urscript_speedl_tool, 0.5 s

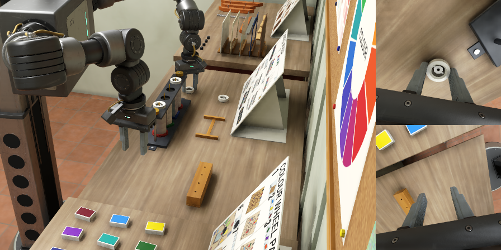R -130 678 994, 0 100 0, -93 0 38, 44. L 20 839 1670, 0 100 0, -92 0 -39, 39. Base. Camera 860, 1 52 85, 100 -2 0

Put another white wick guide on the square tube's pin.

speedl(in_tool([0.000, 0.000, 0.000, 0.00, 0.00, 0.00]), a=5) # right
rq_move(153) # right
speedl(in_tool([0.017, 0.019, -0.174, 0.00, 0.00, -0.13]), a=5) # left
rq_move(187) # left
set_base([0.000, 0.000, 0.000])
